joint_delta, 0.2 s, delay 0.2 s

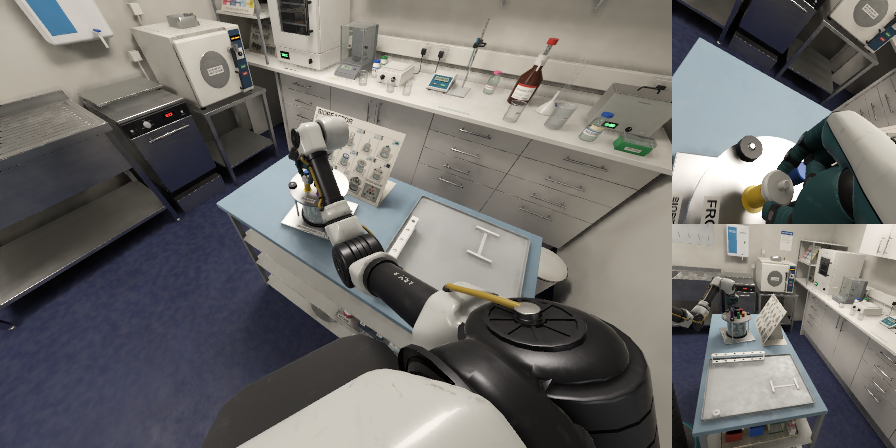R joints 45 0 80 11 -87 -13, 642 -197 218, 3 2 -100, 96 28 4, 14, tips 14 26 124, 15 67 125, 7 45 63, -10 43 56, -22 41 51. Torso joints 449. Base. Head -25 50. Camera 63 -36 688, 58 -27 -77, -42 -91 0

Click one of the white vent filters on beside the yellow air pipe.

R500500500500500500512t500489500i500510500m500499502r500499502l500499501 B500500500 E501500
